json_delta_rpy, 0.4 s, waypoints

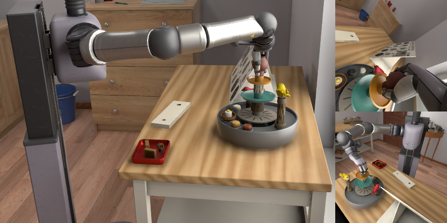R 600 -196 215, 0 3 -100, 34 94 3, 21, tips 13 23 104, 18 55 105, 4 58 105, -10 53 102. Base. Camera 111 -1516 672, 13 91 -39, 99 -16 -5

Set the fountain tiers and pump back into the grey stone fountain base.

{"arm": {"position": {"x": 3.1, "y": 2.9, "z": -6.9}, "rotation": {"roll": -0.1, "pitch": 0.3, "yaw": 0.0}, "grip": 0.08, "thumb": {"thumb_x": 0.2, "thumb_y": 17.7, "thumb_z": -5.1}, "index": {"index_x": -0.3, "index_y": -9.2, "index_z": -2.7}, "middle": {"middle_x": 0.2, "middle_y": -9.8, "middle_z": -3.8}, "ring": {"ring_x": 0.0, "ring_y": -0.1, "ring_z": 0.0}}, "base": {"forward": 0.1, "left": -0.1, "turn_left": 0.0}}
